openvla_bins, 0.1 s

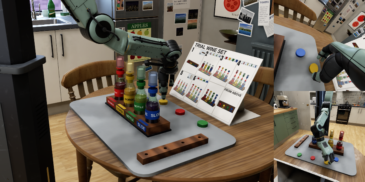R 125 8 1437, -1 94 35, 6 -35 94, 56, tips 20 18 148, 31 94 150, 8 94 150, -13 48 80. Base. Camera 576, 0 -94 -35

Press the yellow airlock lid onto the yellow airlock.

128 132 129 128 128 128 112 128 129 128 128 128 128 128 128 127 128 128 128 128 128 128
